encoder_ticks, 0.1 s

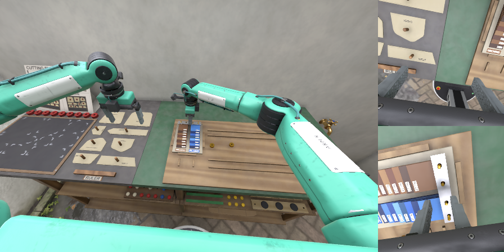R joints 83 2 -93 56 -95 83 -35, 703 41 905, 0 0 -100, 100 0 0, 32. L joints 91 59 -81 117 95 -99 58, 509 286 1073, 0 0 -100, 0 -100 0, 110. Torso joints 658. Base. Camera 136 9 1449, 69 5 -72, 7 -100 0
2987,2076,985,2688,971,2988,1646,32,3086,2720,1127,3374,3129,925,2706,110,658,0,0,2048

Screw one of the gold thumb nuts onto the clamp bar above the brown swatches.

2991,2127,988,2777,969,2991,1762,32,3086,2720,1127,3373,3129,925,2706,110,658,0,0,2048
